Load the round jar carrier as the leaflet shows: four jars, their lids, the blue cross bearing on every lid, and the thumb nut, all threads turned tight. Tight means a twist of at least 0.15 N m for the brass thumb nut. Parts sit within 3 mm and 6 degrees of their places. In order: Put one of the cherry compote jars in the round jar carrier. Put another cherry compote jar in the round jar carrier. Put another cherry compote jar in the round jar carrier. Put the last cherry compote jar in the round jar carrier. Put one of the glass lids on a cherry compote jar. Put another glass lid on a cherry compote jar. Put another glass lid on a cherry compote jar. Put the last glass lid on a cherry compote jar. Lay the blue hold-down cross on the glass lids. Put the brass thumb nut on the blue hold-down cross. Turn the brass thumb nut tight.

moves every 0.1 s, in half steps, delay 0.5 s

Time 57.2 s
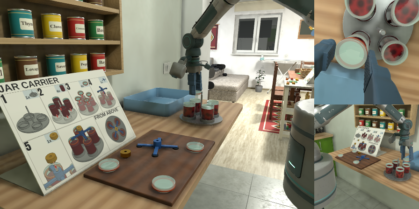C514 R544561538505600505442507419056e582444467

R501510497
hold
R502500496
hold
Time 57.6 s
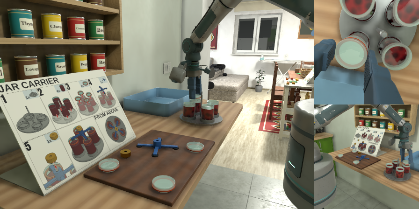C514 R543566538505600505442507419056e581446468

hold
hold
R501498497500500500511
hold
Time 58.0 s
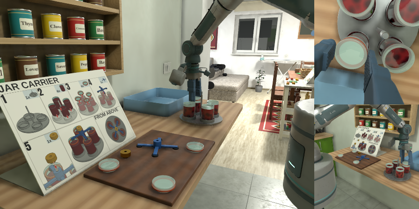C514 R543569538505600505442507419056e581448468

hold
hold
hold
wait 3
R502494496
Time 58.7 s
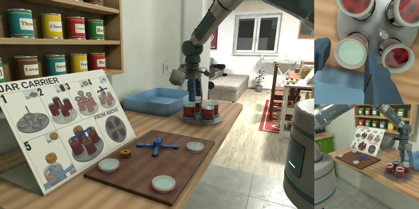C514 R543569538505600505442507419067e581448469

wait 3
R501494497
R499484496
R501462494
R500440490
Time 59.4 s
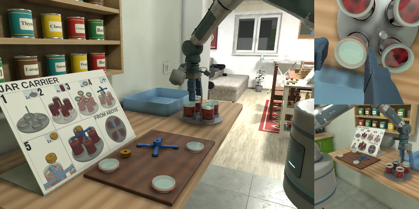C514 R543568537505600505442507419067e581448468

R498420475
R495414453500498500500
R491438422500496500500
R487472398
R485500390497498499500
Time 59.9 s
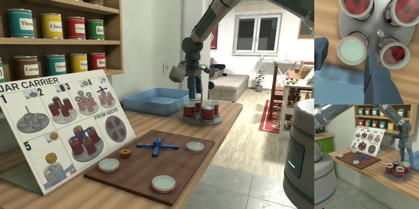C514 R543563537505600505442507419067e581446467

R486512390496496501500
R485516388497496502500
R486516388497496502500
R486516386
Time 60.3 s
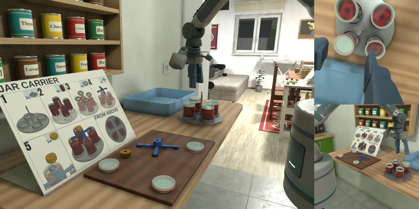C514 R541549522504600506444507418067e583430454

R486516389497496502500
R486516389
R487516389497496502500
R486516387497496502500
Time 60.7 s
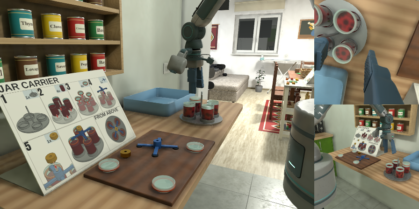C514 R537553498503600504446505416067e581423444

R485518388497496502500
R486518388
R485516389497498502500
R485516389497496502500
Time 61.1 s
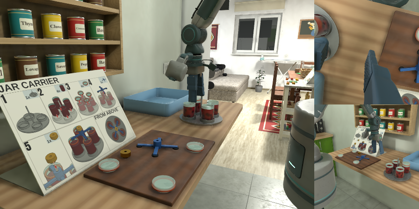C514 R534557477502600503448504415067e579419436

R486520391497496502500
R487534402497496502500
R489550422
R493556454
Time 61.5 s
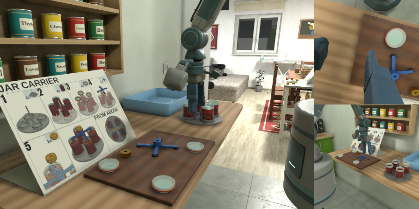C514 R531561450501600502450502413067e574417424

R500552482
R503532496
hold
hold
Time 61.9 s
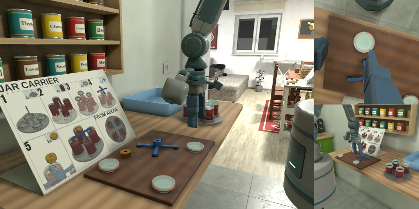C514 R528567431501600501452501412067e569417416

hold
hold
hold
R501498502
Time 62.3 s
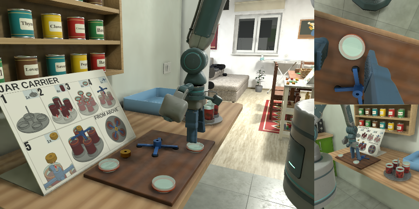C514 R527577427501600500452500412067e561424415

R501500502
hold
hold
hold
R502516499
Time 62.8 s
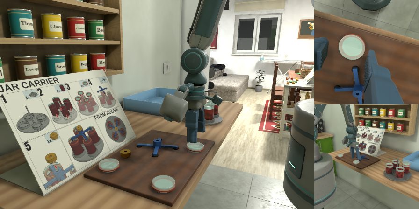C514 R527576427500600500452500412067e561424416

R502534499
R502542499
R500536500
R503522501
R505506504
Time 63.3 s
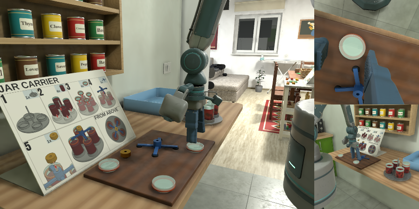C514 R527577428500600500452500412067e560425416

hold
hold
hold
R502498499501498502478
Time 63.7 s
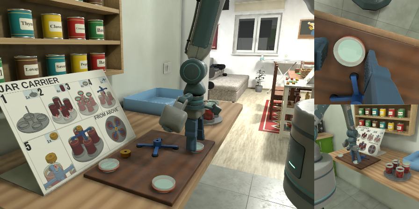C514 R527586428501600500452500412067e555431418

hold
R502498499500500500500
hold
hold
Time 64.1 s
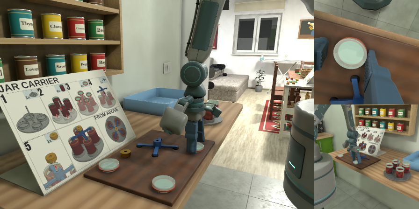C514 R527586428500600500452500412067e555431418

hold
hold
hold
R504472507
